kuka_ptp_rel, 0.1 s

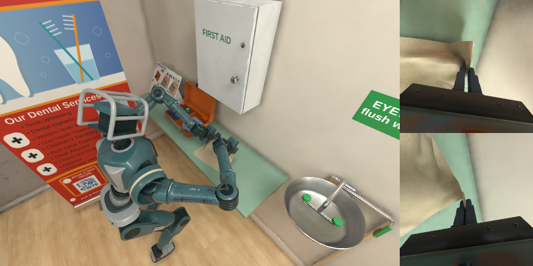R joints 99 50 -101 109 -126 60 -20, 582 -197 92, 70 6 -71, 71 0 70, 2. L joints 116 1 -123 93 66 -60 14, 563 -31 77, 71 0 -71, 71 1 71, 8. Torso joints 265. Base. Camera -4 -684 935, 41 60 -69, 81 -59 -4

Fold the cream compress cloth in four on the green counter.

R: PTP_REL {A1 0.78, A2 -0.81, A3 -0.66, A4 -1.74, A5 1.06, A6 -0.83, A7 -0.82}
R: GRIP(0.3)
L: PTP_REL {A1 -0.25, A2 -0.19, A3 0.10, A4 -1.75, A5 0.73, A6 0.48, A7 -1.62}
L: GRIP(4.6)
SET_torso({t1 -2.2})
